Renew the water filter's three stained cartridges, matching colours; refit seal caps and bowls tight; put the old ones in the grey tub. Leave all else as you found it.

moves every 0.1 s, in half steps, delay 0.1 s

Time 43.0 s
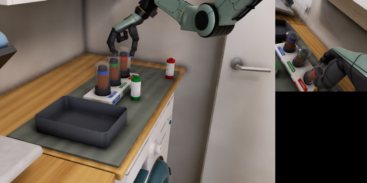C524 R487581532500600501401500488050t521521649i531590650m508589650r487552568e557530465

R501500504497448500500t497507499i500497500m500497499
R500500503499452499500t497511499i500494500m500494499
R500500503499458499500t498516497i499491499m500491498
R500498503499470499500r500501499
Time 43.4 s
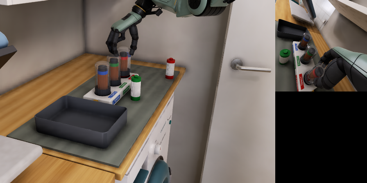C524 R487581532500600500410500457049t520522649i531590650m508590650r487551570e553520473

Rt498513498i499493499m500493499r500501498
Rt497510498i499494499m500494499
R501500501500500500500t497508499i499495499m500495499
Rt497507499i499496499
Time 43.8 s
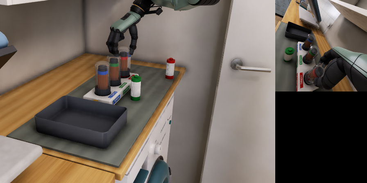C524 R487581532500600500414500449049t520522649i531590650m508590650r487552568e550512477

R499500501t498506499m500495499
Rt498507499
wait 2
R500500503500502500500t499504500i500497500m500497500
R500500503500504500500t500501500i500499500m500499500
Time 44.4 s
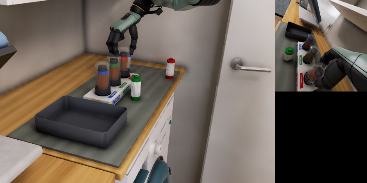C524 R487581532500600500414499449050t520521649i531590650m508590650r487552568e550512477

R500498503500506500500t500499500i500501500m500501500
R501500501499512499500
R501500501499522499500t500499500i500501500m500501500
R500500500500532500500t500499500i500501500m500501500
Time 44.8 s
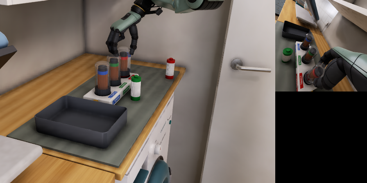C524 R487581532500600499411500455053t520520649i531592650m508592650r487552568e551515475

R501500499500544500500t500496500i499504500m500504500
R501500499500552500500t500495500i499506500m500505500r500498505
R501502499500554500500t500497500i500504500r500499506
R499502499500558500500i500501500r500499506
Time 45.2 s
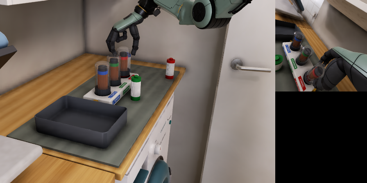C524 R487580532500600500401500488061t520516649i531597650m508596650r487550571e556528467

R499502499500566500500r500499506
R499500499500570500500r500498505
R500500497501568499500r500499504
R499500499501566499500
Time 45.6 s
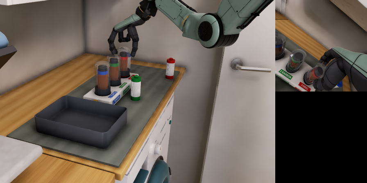C524 R487580532499600499407500538062t520516649i531597650m508597650r487548578e560539455

R500502500501566499500
R500502500501566499500
R499502499501566499500
R497500500501566499500
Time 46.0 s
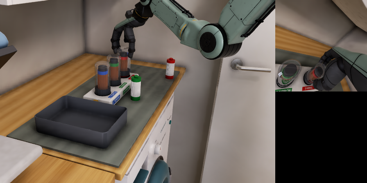C524 R487580532499600499437500578062t520516649i531597650m508597650r487548579e559545445

R500502500501566499500
R500502500501566499500
R499500499500568497500
R499500499500570497500
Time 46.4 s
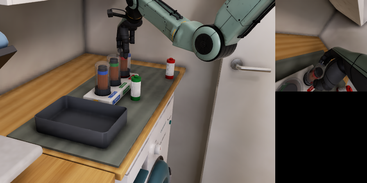C524 R487580532499600500483500599062t520516649i531597650m508597650r487548579e555545441

R499500501500572497500
R499502501500574497500
R497500500500576497500
R499500499500566497500
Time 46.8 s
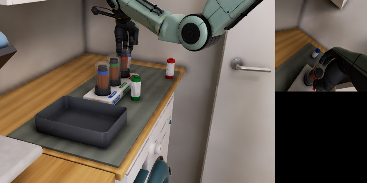C524 R487581532499600501538500593062t520516649i531597650m508597650r487548579e544539444

R500498500497550497500
R501498499497530497500
R501498499499512499500
hold
